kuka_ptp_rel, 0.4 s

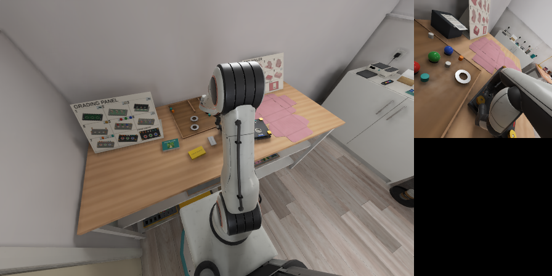R joints 13 24 113 -68 53 99, 568 -242 35, 0 0 -100, 7 -100 0, 4, tips 24 48 153, 26 83 155, 9 64 89, -15 61 79, -31 60 72. Torso joints 471. Base. Camera 11 126 732, 58 -25 -78, -40 -92 0

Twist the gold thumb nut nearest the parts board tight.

PTP_REL {A1 -0.12, A2 0.21, A3 -0.14, A4 -0.11, A5 0.83, A6 0.99}
GRIP(0.0)
SET_thumb({thumb_x 0.7, thumb_y 2.9, thumb_z 0.0})
SET_index({index_x 0.8, index_y -1.5, index_z 1.8})
